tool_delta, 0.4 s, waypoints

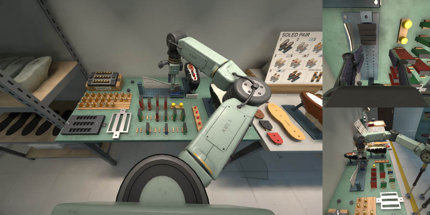R 68 424 544, 0 100 0, 1 0 -100, 63. Base. Head 1 50. Camera 544, 0 77 64, 100 0 0

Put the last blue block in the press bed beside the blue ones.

R473663497 B500500500
